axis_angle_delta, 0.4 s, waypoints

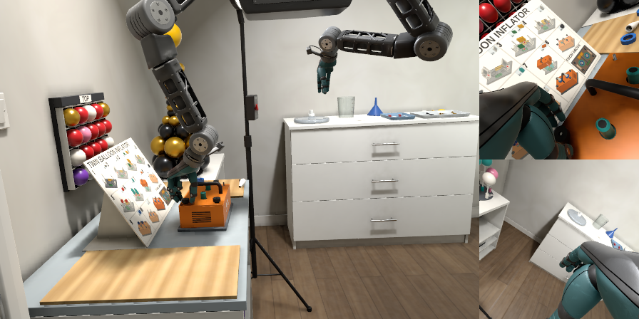R 370 -139 394, 0 0 -100, 100 -1 0, 96, tips 15 -12 123, 21 106 124, 4 106 125, -13 107 122. L -112 366 105, -1 0 -100, -46 -89 0, 36, tips 16 -20 124, 24 -72 125, 5 -71 125, -10 -41 61. Base. Camera -1239 100 476, 97 7 -22, 6 -100 -6

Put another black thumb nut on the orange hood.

left position: 0.0 0.0 0.9; gripper: 3.3; thumb: -0.1 -0.3 0.0; index: 0.0 0.1 0.0; middle: 0.0 0.1 0.0; ring: 0.0 0.1 0.5
base: 0.0 0.0 0.0
